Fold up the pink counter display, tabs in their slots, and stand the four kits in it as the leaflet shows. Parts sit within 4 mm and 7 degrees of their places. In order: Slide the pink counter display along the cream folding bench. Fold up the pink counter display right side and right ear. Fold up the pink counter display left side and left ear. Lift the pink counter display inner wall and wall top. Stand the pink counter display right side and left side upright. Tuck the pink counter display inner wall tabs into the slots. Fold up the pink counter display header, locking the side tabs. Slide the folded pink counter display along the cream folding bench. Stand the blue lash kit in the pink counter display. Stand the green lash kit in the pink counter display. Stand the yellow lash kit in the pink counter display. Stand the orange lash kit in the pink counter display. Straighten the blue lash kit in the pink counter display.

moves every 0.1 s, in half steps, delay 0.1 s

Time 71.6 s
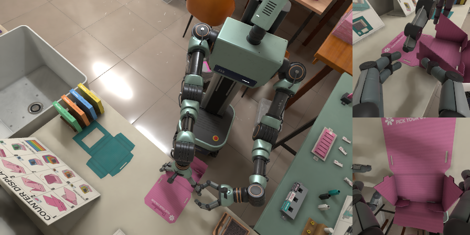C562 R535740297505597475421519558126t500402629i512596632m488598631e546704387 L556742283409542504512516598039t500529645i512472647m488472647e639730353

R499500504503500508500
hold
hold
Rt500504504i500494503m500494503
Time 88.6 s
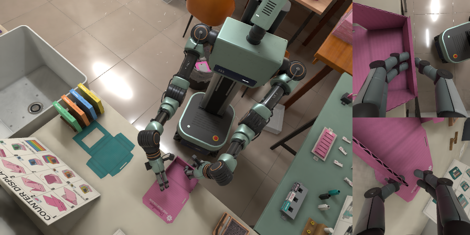C562 R517747294530571436529429435018t500479646i512512647m488518647e529729401 L549750314468590530571502570007t500512645i512488646m488488646e616712359

R500524502t500505500i500494500m500494500
R500518502t500504501i500494500m500494500
Rt500502501m500494499
Rt500501502m500494500
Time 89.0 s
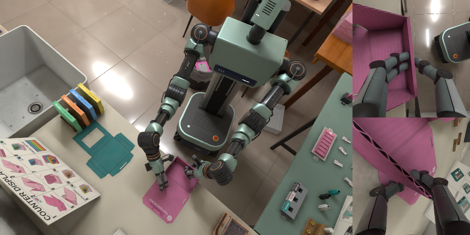C562 R516751294530571436530429436000t500491644i512505647m488510647e530731402 L549750314468590530571502570006t500512645i512488646m488488646e616712359

Rt500501502m500494500
Rt500501502 L500500502498500500500t500497499i500501500m500501500
Rt500498501i500499499m500499499 L500500502493500505500t500488495i500509497m500509497
Rt500504498i500494497m500494497 L503500504489500508500t500478488i500516493m500516493
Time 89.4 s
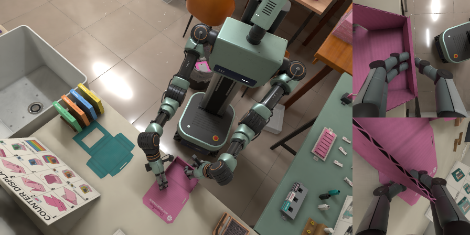C562 R516751294530571436530429436000t500494645i512505647m488505647e530731402 L549750314468590529571503570008t500513645i512488646m488487646e616712359

Rt500512493i500488493m500487494 L503500506486500511500t500474485i500519491m500519491
Rt500520488i500481490m500481491 L503498504486500511500t500475486
Ri500483491m500484492 L503498504486502511500t500476487i500520491
Rt500512494i500489495m500490495 L503496506486502511500t500477488
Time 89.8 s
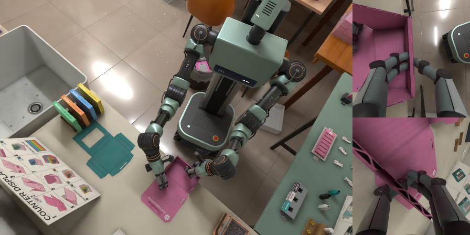C562 R517752294530571436530430436000t500497643i512501645m488501645e530731402 L549750314461590520570516570005t500510644i512488646m488488646e616722364

R503496504t500505498i500495498m500496498 L503496504491500508500t500478488
Rt500498501i500501500m500501500 L503496504496500503500
Rt500497501i500501500m500502501
R500500502500498500500i500501500
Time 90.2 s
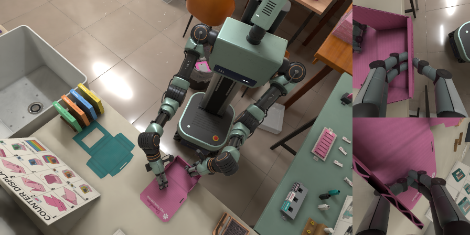C562 R517751294530571436530429436000t500496643i512503646m488503646e530731402 L549749315457589515570522568004t500509644i512488646m488488646e616728367

Li500521490
Rt500502499i500496498m500497498
Rt500511494i500489494m500489494
Rt500518488i500482490m500483490
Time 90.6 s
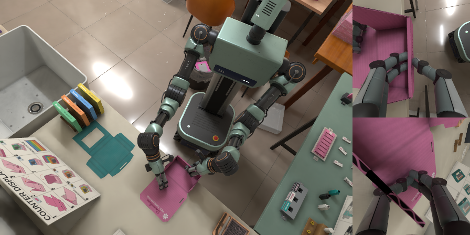C562 R517752294531571436530429436000t500497643i512503646m488503645e529731402 L549749315457589515570522568002t500509644i512488646m488490645e616728367

R502498502t500512493i500488494m500488494
Rt500505497i500494497m500494497
Rt500498501i500497500m500500501 Lt500481490i500521490m500515493
Ri500499500m500499500
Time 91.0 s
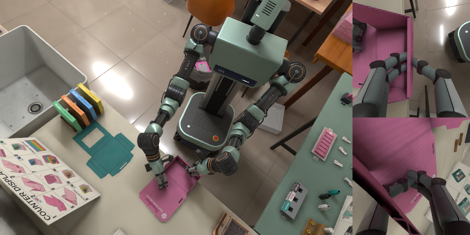C562 R517752294531571436530429436000t500497642i512502645m488502645e529731402 L549749315457589515570522568001t500508643i512488646m488491645e616728367

Rt500501500i500497499m500498499
R498498500t500503499i500496498m500496498
R489498496t500504499m500495498 L502498502500500502500
R485498495t500505498i500495497m500495498 L502498500503500504500
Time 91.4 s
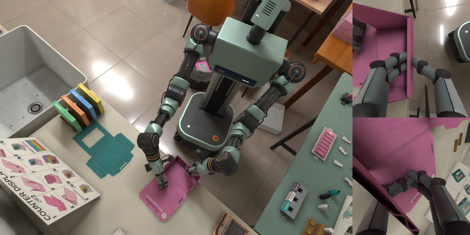C562 R516751293531571436530429436000t500497642i512502646m488502645e529730401 L549749315457589515569522568001t500508643i512488646m488491645e616728367

R487500496t500506497i500494496m500494497 L502498500503500506500
R492504499t500501500i500498499m500498499
R496502501t500497501i500501500m500501500 L502498502503500504500
R500502502 L502498502501500508500t500482490i500522489
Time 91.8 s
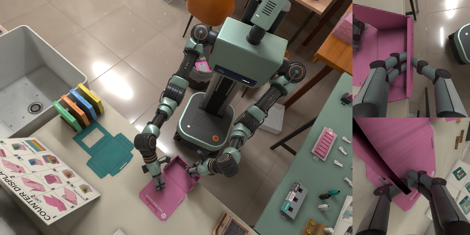C562 R513752292531571436530429436000t500497642i512503646m488503646e527728401 L549750315454587517569522569001t500507643i512488646m488491645e617728366

Rt500496501 L504498501498500514500
Rt500499500i500497499m500498499 L507498503495500519500
Rt500508496i500490495m500490495 L507498503496498521500
Rt500510495i500489495m500489495 L505498503497498517500
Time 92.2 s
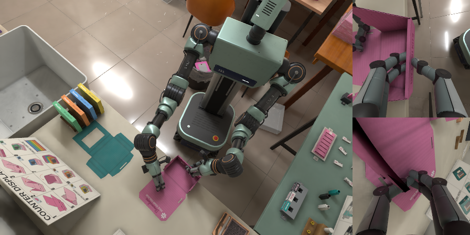C562 R513752292531571436530429436000t500497642i512503646m488504646e527728401 L550750315445582515566531569001t500507643i512488646m488491645e619732368

Rt500508496i500491496m500491496 L502496502498500511500i500524488
Rt500501499i500497498m500497498
Rt500499500i500498499m500498499
Rt500508495i500490495m500490495 Lt500483491i500525486
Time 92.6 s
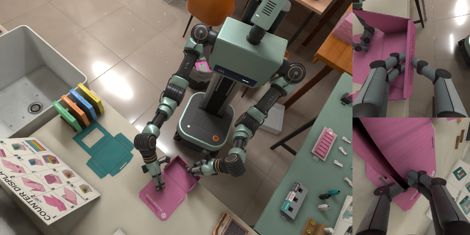C562 R513752292531571436530429436000t500498641i512502645m488503645e527728401 L550749315440579514563535569001t500507643i512487647m488491645e621736369

Rt500513493i500486493m500487493
Rm500486493
R499492504t500512494i500484493m500488494
R492476510t500508496i500487495m500491496
R483458517t500505499i500490497m500494498 L500498502502500500500
R476442524t500506498i500494496m500494497 L500498502507502493500
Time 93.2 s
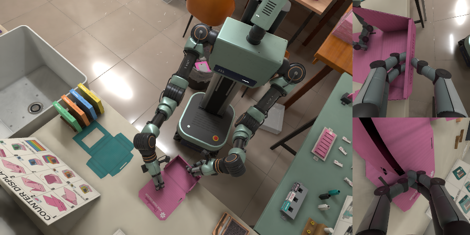C562 R512750293531571437530430436000t500499641i512500645m488501645e527727401 L550749314440579514563536569001t500507643i512488646m488491645e621736369

R475432529t500507497i500493495m500493496 L500498500512502488500
R476428535500502500500t500506497i500494496m500493497 L500500498517502483500
R485430541498508498500t500508496i500491495m500491496 L500500498519504480500
R503442552494514499500t500509495i500490495m500490495 L500500500517504481500
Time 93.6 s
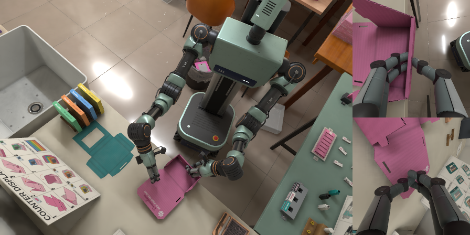C562 R507737299530571436530429436000t500499642i512501646m488502645e522726402 L549749314448583522567523570000t500508643i512490645m488491645e620729365

R520456559493518497500t500510494i500490494m500489494 L500500500515502483500
R526470554493518497500t500507497i500492496m500492496 L502500500512502488500
R524480543496516499500t500499500i500498499m500498499 L502500502509502492500t500482491i500521488m500516492
R514490522498508498500t500495502i500502500m500502500 L502500502506500497500
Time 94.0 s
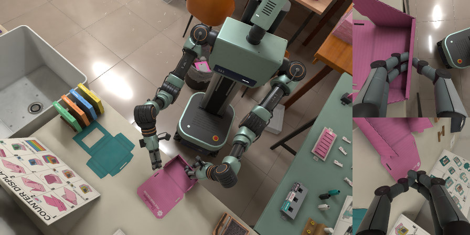C562 R509726311522567429521426436000t500499642i512501645m488501645e523736409 L549750314460585533571506570000t500508644i512491645m488491645e618716359

Ri500502500
Rm500501500
hold
Rt500496501 L503498504
